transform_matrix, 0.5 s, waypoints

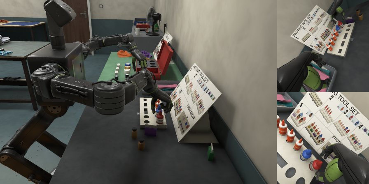R 515 -85 102, -3 2 -100, 97 23 -2, 49, tips 15 15 124, 24 79 126, 6 79 125, -10 40 66, -21 39 60. L 412 310 174, 1 0 -100, -78 63 -1, 43, tips 15 -17 124, 23 -76 126, 7 -76 126, -10 -40 66, -21 -39 60. Base. Camera 377 -928 620, 3 90 -44, 100 -2 2
right matrix: -0.228 0.973 -0.025 0.515 0.973 0.229 0.023 -0.085 0.028 -0.019 -0.999 0.102; gripper: 0.049; thumb: 0.015 0.015 0.124; index: 0.024 0.079 0.126; middle: 0.006 0.079 0.125; ring: -0.010 0.040 0.066; little: -0.021 0.039 0.060
left matrix: -0.630 -0.777 0.012 0.412 -0.777 0.630 0.000 0.310 -0.008 -0.010 -1.000 0.174; gripper: 0.043; thumb: 0.015 -0.017 0.124; index: 0.023 -0.076 0.126; middle: 0.007 -0.076 0.126; ring: -0.010 -0.040 0.066; little: -0.021 -0.039 0.060
base: 0.000 0.000 0.000

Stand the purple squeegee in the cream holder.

right matrix: -0.519 0.854 -0.030 0.505 0.854 0.520 0.013 -0.110 0.027 -0.018 -0.999 0.129; gripper: 0.036; thumb: 0.015 0.025 0.123; index: 0.024 0.073 0.124; middle: 0.006 0.074 0.124; ring: -0.010 0.040 0.064; little: -0.021 0.039 0.059
left matrix: -0.629 -0.777 0.012 0.412 -0.777 0.630 0.000 0.310 -0.008 -0.010 -1.000 0.174; gripper: 0.044
